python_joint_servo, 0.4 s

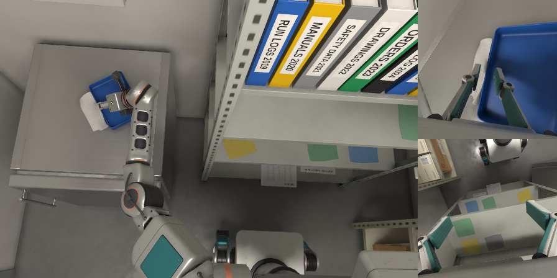R joints 145 38 -97 101 -94 138 -165, 363 -209 539, 0 0 -100, 0 100 0, 144. L joints 53 39 -41 49 41 -98 -122, 662 711 46, 11 68 -73, 46 -68 -57, 30. Torso joints 361. Camera 212 372 1258, 27 -5 -96, 4 -100 6
right.servo_j([2.538, 0.667, -1.697, 1.758, -1.635, 2.407, -2.876])
right.gripper.move(0.144)
left.servo_j([0.924, 0.680, -0.722, 0.863, 0.715, -1.710, -2.122])
left.gripper.move(0.030)
torso.move(0.361)

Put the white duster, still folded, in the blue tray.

right.servo_j([2.537, 0.666, -1.696, 1.757, -1.634, 2.406, -2.875])
left.servo_j([0.936, 0.694, -0.674, 0.955, 0.763, -1.797, -2.095])
